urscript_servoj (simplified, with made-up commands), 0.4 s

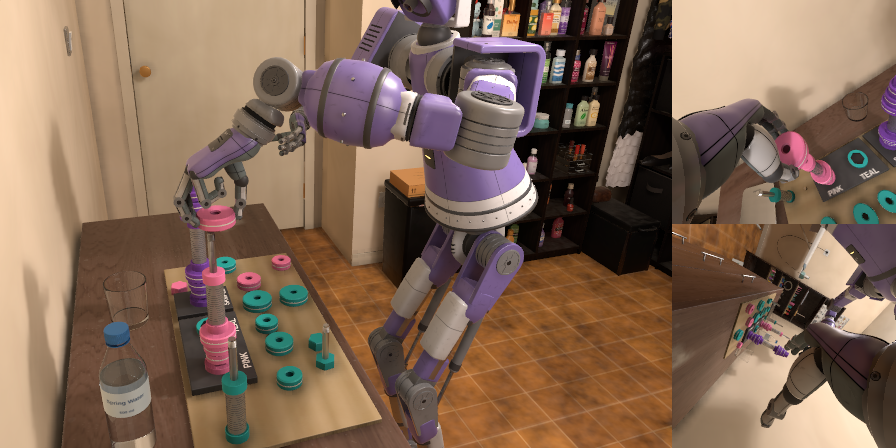R joints -42 56 38 108 -21 59 -14, 329 -352 204, 94 30 -15, -30 95 0, 96, tips 15 -12 123, 21 106 124, 4 106 125, -13 107 122. L joints 109 62 -82 97 70 -69 38, 568 302 310, -1 0 -100, -100 -1 1, 49, tips 15 -15 124, 24 -79 126, 6 -78 125, -10 -43 56. Torso joints 486. Base. Camera 666 1133 677, -30 -85 -42, -95 32 3
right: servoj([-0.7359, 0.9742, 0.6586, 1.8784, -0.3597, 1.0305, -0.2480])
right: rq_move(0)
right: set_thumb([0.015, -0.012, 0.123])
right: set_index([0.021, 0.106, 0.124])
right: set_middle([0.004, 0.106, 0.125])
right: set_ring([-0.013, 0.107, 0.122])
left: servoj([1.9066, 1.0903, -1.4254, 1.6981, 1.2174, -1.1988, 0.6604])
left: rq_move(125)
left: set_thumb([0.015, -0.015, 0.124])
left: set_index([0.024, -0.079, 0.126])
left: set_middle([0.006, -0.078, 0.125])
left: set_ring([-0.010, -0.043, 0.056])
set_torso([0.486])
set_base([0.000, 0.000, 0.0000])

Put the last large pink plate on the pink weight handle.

right: servoj([-0.7355, 0.9738, 0.6576, 1.8772, -0.3595, 1.0318, -0.2489])
left: servoj([1.8957, 1.0741, -1.4244, 1.6520, 1.2109, -1.1776, 0.6355])
left: rq_move(165)
left: set_thumb([0.017, -0.045, 0.117])
left: set_index([0.022, -0.064, 0.123])
left: set_middle([0.006, -0.063, 0.121])
